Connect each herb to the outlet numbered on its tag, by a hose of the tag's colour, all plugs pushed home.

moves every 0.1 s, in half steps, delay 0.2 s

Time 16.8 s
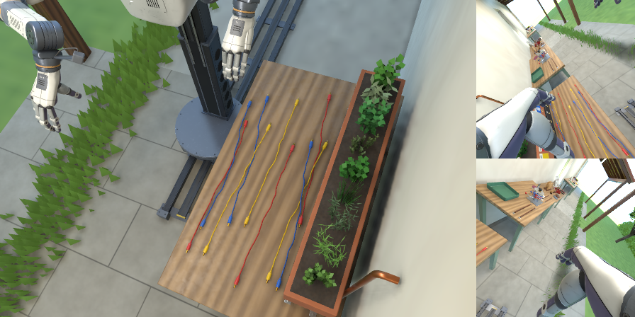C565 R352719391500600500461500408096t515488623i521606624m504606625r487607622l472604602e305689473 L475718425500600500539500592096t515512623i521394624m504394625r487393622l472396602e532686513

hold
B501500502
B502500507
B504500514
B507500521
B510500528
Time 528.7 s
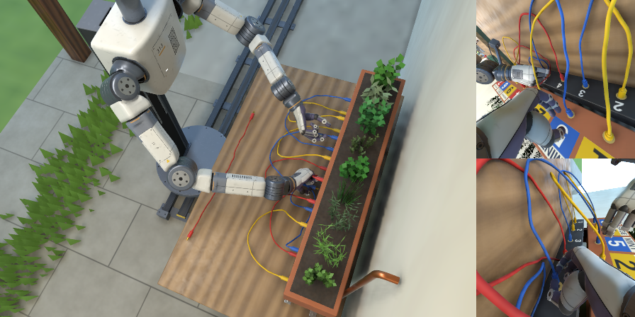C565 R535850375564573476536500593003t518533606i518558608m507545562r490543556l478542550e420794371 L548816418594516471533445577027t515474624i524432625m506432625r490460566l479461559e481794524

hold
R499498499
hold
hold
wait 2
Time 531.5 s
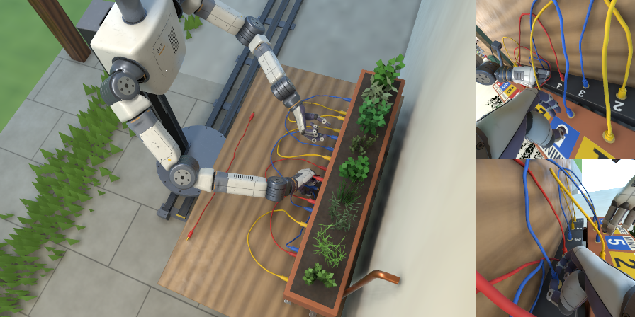C565 R537850374564573476536500593003t518533607i518557609m507545562r490543556l478542550e422793372 L548815418594516471533445577027t515474624i524432625m506432625r490460566l479461559e481794524

Rt502520488i505480487m500500501l500500501
Rt504528480i507474478
Rt504529479i507473477
R504500496
R507500495t503529478
R511500494l501500500
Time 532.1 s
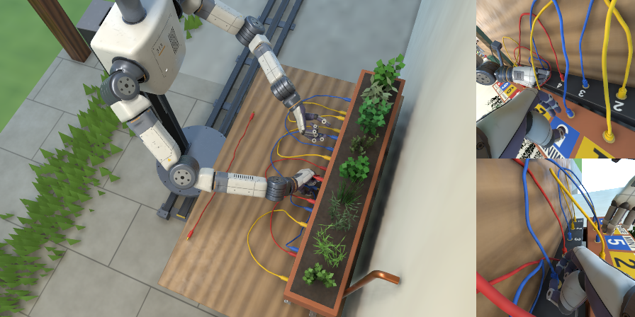C565 R537850374564573476536500593003t519534607i518557609m507545563r490543556l478542551e422793372 L548815418594516471533445577027t515474624i524432625m506432625r490460566l479461559e481794524

R512500492
R514500491
R514500491
hold
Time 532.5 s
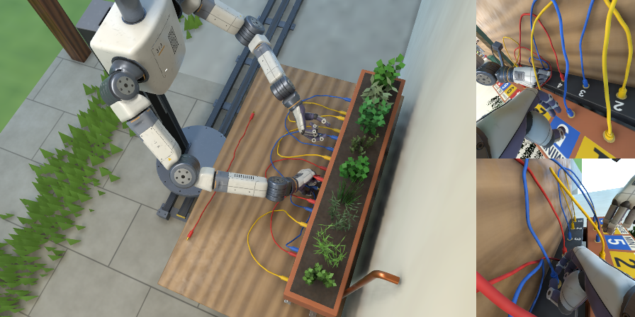C565 R538850374564572476535500594002t519534607i518558609m507545563r490543556l478542551e423793373 L548815418594516471533445577027t515474624i524432625m506432625r490460566l479461559e481794524

hold
R508500494
R501500499
R497500500
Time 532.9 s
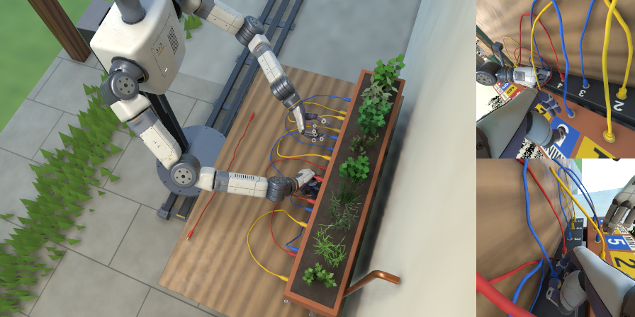C565 R538850374565572476535500594002t520534607i518558609m507545563r490543556l478542551e423793373 L548815418594516471533445577027t515474624i524432625m506432625r490460566l479461559e481794524

R493500502
R495500503
R497500503501500501500
Rt502526481i506474480m500500499r500500499l500500499
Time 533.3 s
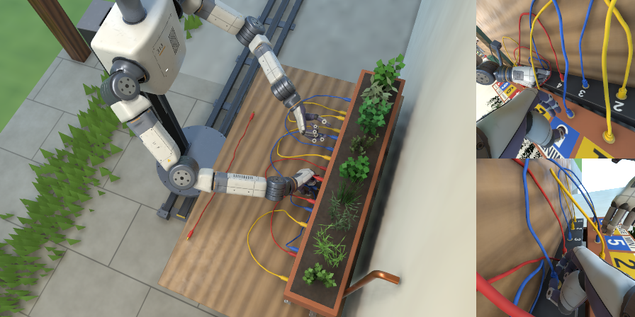C565 R537850374564573475536500593002t520534607i518557609m507545563r490543556l478542551e421794372 L548816418594516471533445577027t515474624i524432625m506432625r490460566l479461559e481794524

Rt501523485i505477484m500501498r500501498l500501498
Rt500519489i504481488
R501500499t500516491i504483490
R503500497t500516490l500499501
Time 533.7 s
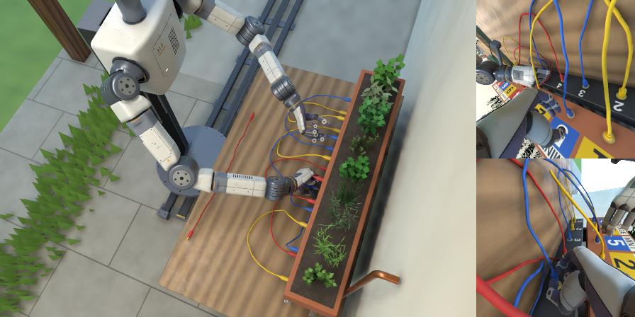C565 R537850374564573476536500593003t519534608i518557610m507546561r490544555l478543549e421794372 L548816418594516471533445577027t515474624i524432625m506432625r490460566l479461559e481794524

R505500497
R505498497m500499501r500500501
Rt501520488i504481487
R504500496t502523486i505479485
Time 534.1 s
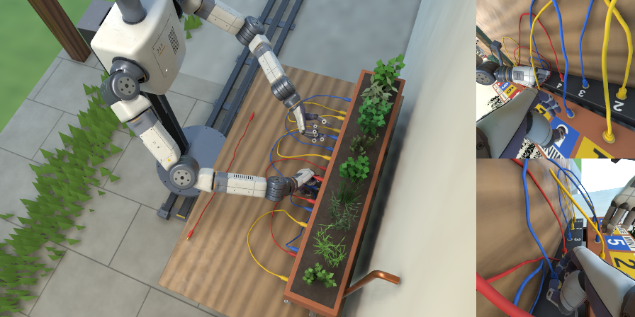C565 R537850374564573476536500593003t519533608i518557610m507546561r490544555l478542550e422794372 L548815418594516471533445577027t515474624i524432625m506432625r490460566l479461559e481794524

Rt502525483i506476482m500500501
Rt502527481i506474479
Rt503530478i507473476
R504500496t503531477i507472475
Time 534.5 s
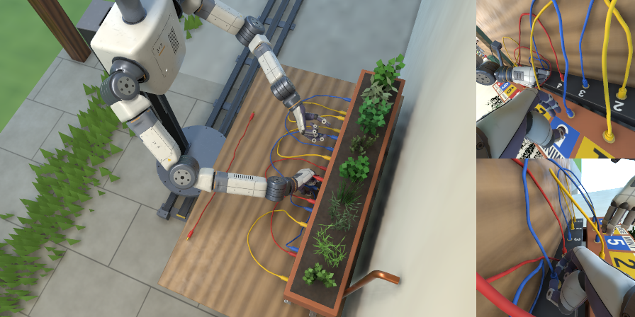C565 R537850374564573476536500593003t519533608i518557610m507545562r490544555l478542550e422794372 L548815418594516471533445577027t515474624i524432625m506432625r490460566l479461559e481794524

Rt503529479i507473477
R504500496499500499500t502525482i506475481
R504502496497500495500t501522485i505478484l501500500
R504502496495500490500t501520487i505480486
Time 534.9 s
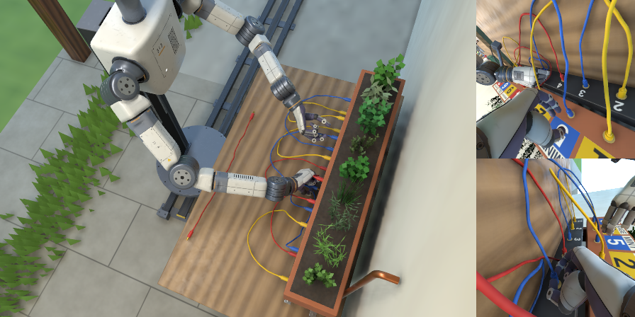C565 R537850374565572476535500594003t519534608i518557610m507545563r490544555l478542550e422794372 L548815418594516471533445577027t515474624i524432625m506432625r490460566l479461559e481794524

R504504496495502488500t501519488i504481487
R504504496497502489500t501518489i504482488
R504502496495500490500t501517490i504483489
R504502496497500495500t500516490
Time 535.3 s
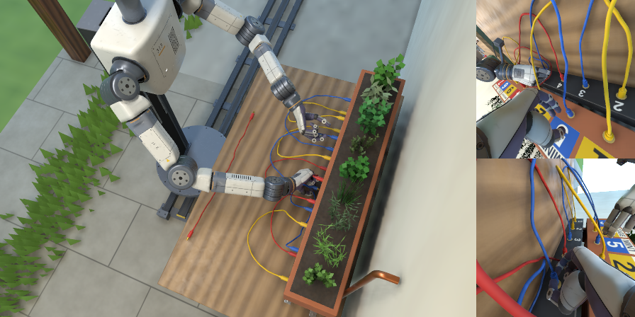C565 R537850374570567473536500593003t519533608i518557610m507545563r490544555l478542550e420796373 L548815418594516471533445577027t515474624i524432625m506432625r490460566l479461559e481794524

Rt500516491i503484490
hold
hold
hold
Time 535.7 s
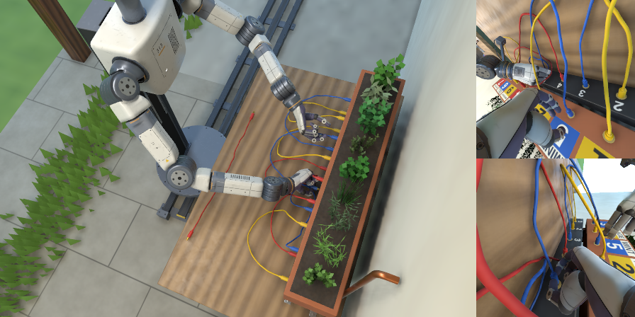C565 R537850374572564473536500593003t519533608i519557610m507545563r490544555l478542550e419797373 L548815418594516471533445577027t515474624i524432625m506432625r490460566l479461559e481794524

R504498496
R504496496t500515492i502485491
R504494496
R504494496
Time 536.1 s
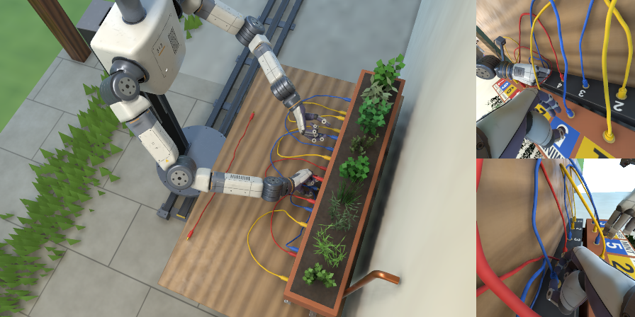C565 R537850374572564473536500593003t519533608i519557610m507545563r490544555l478542550e419797373 L548815418594516471533445577027t515474624i524432625m506432625r490460566l479461559e481794524

R504494496
hold
hold
Rt502522486i505479485m500500501r500499501l500499501
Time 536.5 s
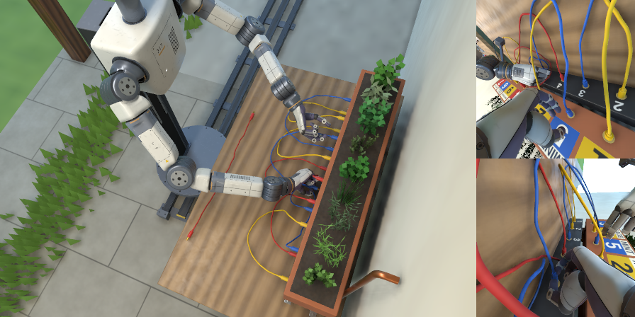C565 R537850374571564473536500593003t519533608i518557610m507545563r490544555l478542550e419797373 L548815418594516471533445577027t515474624i524432625m506432625r490460566l479461559e481794524

Rt503530478i507472476
Rt503530477i507472475l500500501
R504498496
R508498494t503530477m500500499l501501500
R511498494
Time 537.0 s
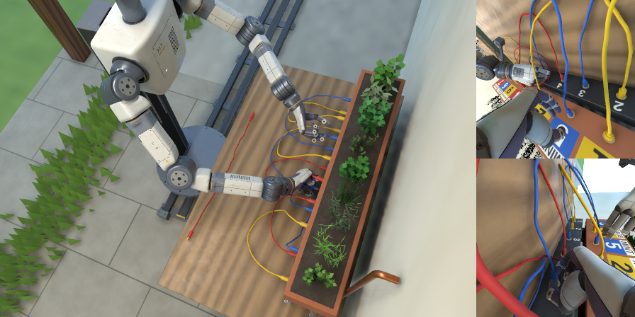C565 R537850374571564473536500593003t519534608i518557610m507545564r490543556l478541551e419797373 L548815418594516471533445577027t515474624i524432625m506432625r490460566l479461559e481794524

R512498492
R514498491
hold
R509498492
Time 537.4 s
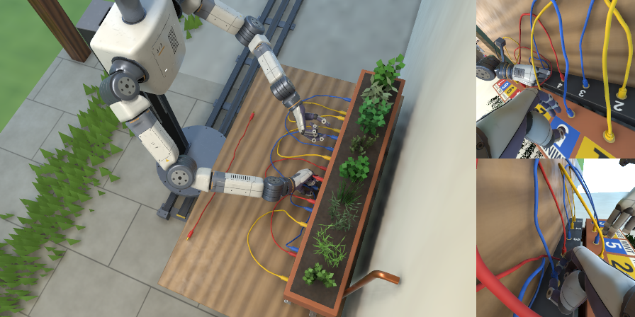C565 R538850373572564473535500593002t519534607i518558610m507545563r490543556l478542551e420796374 L548815418594516471533445577027t515474624i524432625m506432625r490460566l479461559e481794524

hold
hold
R507498495
R503500497i507472476
Rt501522485i505478483m500499503r500499501l500499501
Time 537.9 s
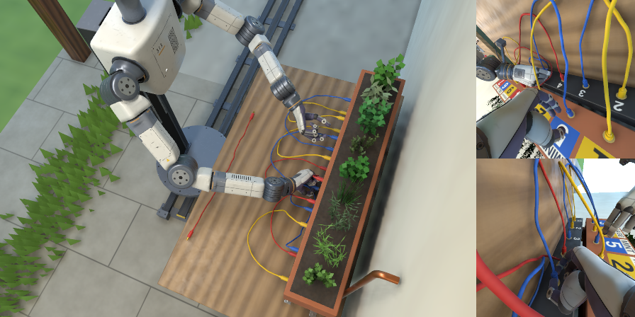C565 R538850373572564473535500593002t519534607i518558610m507545563r490543556l478542551e420796374 L548815418594516471533445577027t515474624i524432625m506432625r490460566l479461559e481794524

R501500499t499506495i501496494m500499506r500498504l500499503
Rt498493500i499509498m500497508r500499506l501498507
Rt498490501i499512499m500499508r500499505l501498506
Rt498488502i498512500m500499504l500499505
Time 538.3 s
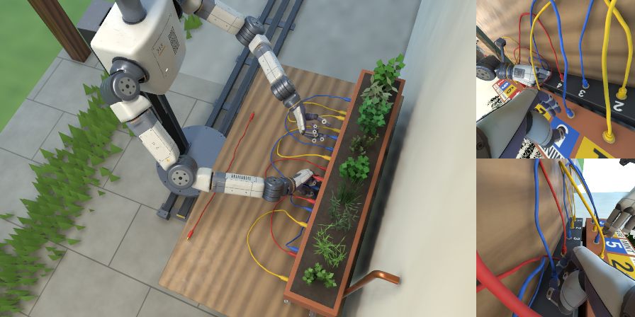C565 R538850373572564472536500593002t519534607i518558608m507544567r490541559l478541553e420796374 L548815418594516471533445577027t515474624i524432625m506432625r490460566l479461559e481794524

R496498502t499495500i499508500m499501503r500500502l500499504
R482486502t500500498r500500502e476496476
R468474503r500500502e458494463
R459468506t500501499i500499500r500500502e451494459
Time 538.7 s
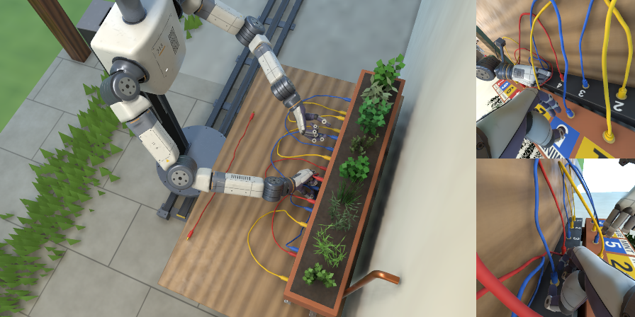C565 R538849373572564472536500593018t517524608i517571607m506543573r490541564l479539560e419796373 L548816418594516471533445577027t515474624i524432625m506432625r490460566l479461559e481794524

R462472506i500497500e456494468
R478482504i500497500l500500499
R493494502r500499500
Ri500499500
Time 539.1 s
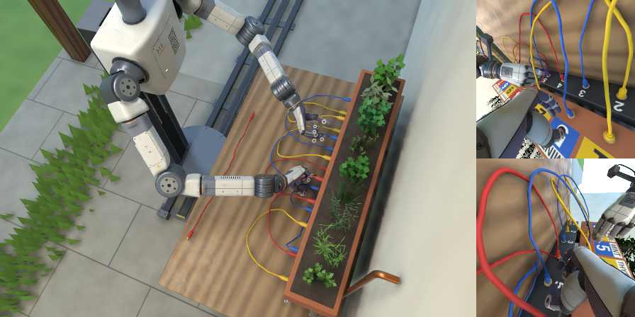C565 R530843374572564472536500593017t517525606i517570607m506543574r490541566l479539561e409795365 L548815418594516471533445577027t515474624i524432625m506432625r490460566l479461559e481794524

Rl500500499
R500500500
Rt501498504i500503506m500500504
Rt501488514i498514515m499503521
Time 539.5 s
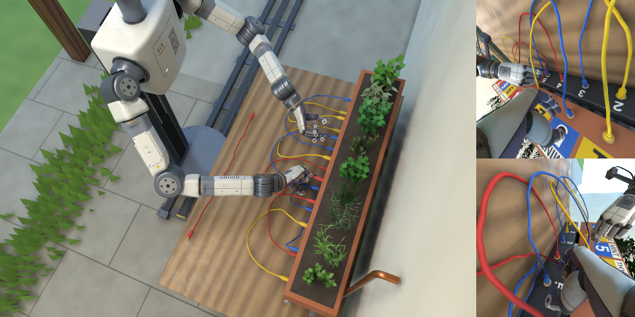C565 R530843374572564472536500593016t517525606i517569607m506543574r490540566l479539560e409795365 L548816418594516471533445577027t515474624i524432625m506432625r490460566l479461559e481794524

Rt500475517i503527516m499524542
Rt498469512i506529509m500555544
Rt500475503i506517503m501553528
Rt498486499i505509499m501539508
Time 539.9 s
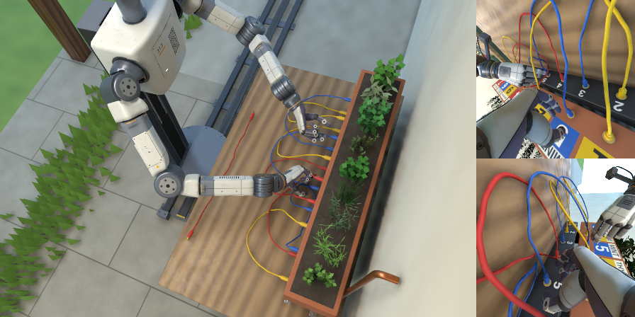C565 R530843374572564472536500593065t517502624i519596625m505566617r490540566l478539560e409795365 L548816418594516471533445577027t515474624i524432625m506432625r490460566l479461559e481794524

Ri503504499m501521500
Rm501515499
Ri500503499m501510498
Ri500503499
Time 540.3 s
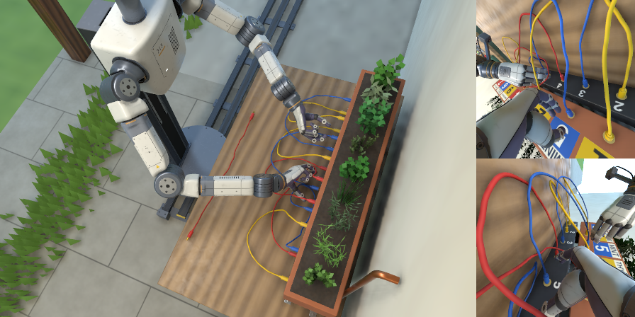C565 R530843374572564472536500593096t515488623i524603625m506608626r490540566l478539560e409795365 L548816418594516471533445577027t515474624i524432625m506432625r490460566l479461559e481794524

Rm501503499
Rt500503501i500497500m501495500
R500500503496498499500t500512502i500488501m500484501
R500500503490498496500i500489500m500484500
R499500501484498494500t500512500i500493499m500487500
